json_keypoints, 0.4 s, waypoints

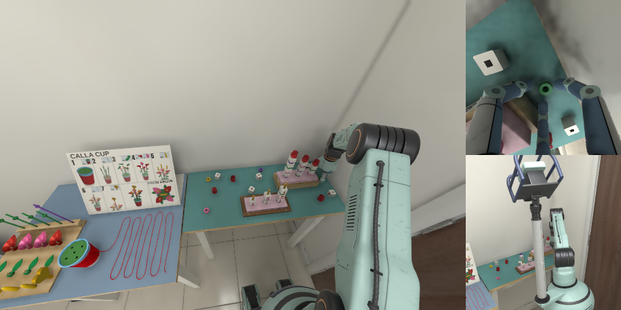R 500 -350 820, 0 -8 -100, -86 -50 4, 40, tips 0 -28 147, 25 14 146, -25 14 147. Base. Camera 53 199 1523, 69 -9 -72, -13 -99 0
{"arm": {"points": [500.2, -340.9, 940.0, 525.9, -334.8, 819.2, 473.8, -365.3, 821.6], "thumb": [0.0, -28.0, 146.9], "index": [24.7, 13.8, 146.3], "middle": [-24.8, 13.8, 146.6]}, "base": [0.0, 0.0, 0.000]}

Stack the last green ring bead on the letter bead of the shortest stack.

{"arm": {"points": [500.0, -340.9, 935.5, 520.2, -338.4, 815.0, 479.7, -362.1, 816.8], "thumb": [0.0, -18.0, 146.8], "index": [17.2, 10.3, 146.3], "middle": [-16.8, 9.3, 146.6]}, "base": [-0.2, -0.2, 0.000]}
